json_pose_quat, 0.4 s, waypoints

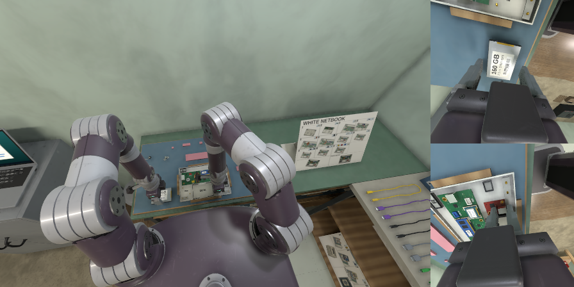R 306 -69 40, 0 0 -100, -100 0 0, 22. L 317 211 64, 0 0 -100, -100 1 0, 82. Base. Camera 14 -11 853, 57 -9 -81, -16 -99 0
{"right": {"position": [0.306, -0.069, 0.040], "rotation": [0.002, -0.706, 0.708, 0.000], "gripper": 0.022}, "left": {"position": [0.317, 0.211, 0.064], "rotation": [0.001, 0.705, -0.709, 0.002], "gripper": 0.082}, "base": [0.000, 0.000, 0.000]}

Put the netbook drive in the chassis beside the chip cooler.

{"right": {"position": [0.346, -0.084, 0.071], "rotation": [0.002, -0.794, 0.608, 0.000], "gripper": 0.023}, "left": {"position": [0.317, 0.210, 0.058]}}
